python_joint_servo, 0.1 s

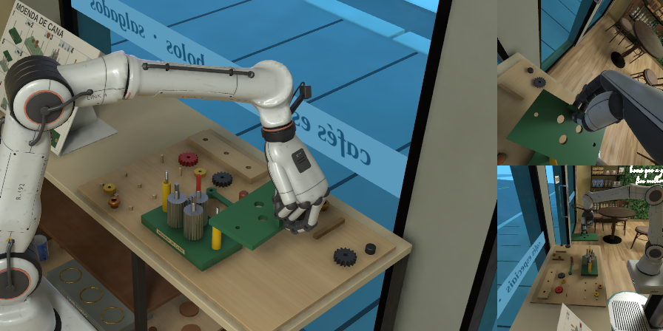R joints 22 9 93 -41 81 47, 561 -236 199, 0 31 -95, 7 -95 -31, 8, tips 21 52 176, 33 81 177, 8 82 177, -15 61 79, -31 60 72. Torso joints 506. Base. Camera -379 -1063 1176, 58 58 -57, 73 -68 5
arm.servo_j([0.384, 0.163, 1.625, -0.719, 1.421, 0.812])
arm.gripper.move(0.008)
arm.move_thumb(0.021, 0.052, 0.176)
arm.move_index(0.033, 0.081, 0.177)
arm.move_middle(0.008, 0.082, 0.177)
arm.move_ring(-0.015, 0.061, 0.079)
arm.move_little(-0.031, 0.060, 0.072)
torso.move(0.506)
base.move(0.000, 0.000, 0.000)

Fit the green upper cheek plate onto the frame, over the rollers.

arm.servo_j([0.372, 0.144, 1.573, -0.745, 1.539, 0.802])
arm.gripper.move(0.000)
arm.move_thumb(0.023, 0.081, 0.164)
arm.move_index(0.031, 0.069, 0.173)
arm.move_middle(0.008, 0.069, 0.171)
arm.move_little(-0.031, 0.059, 0.072)
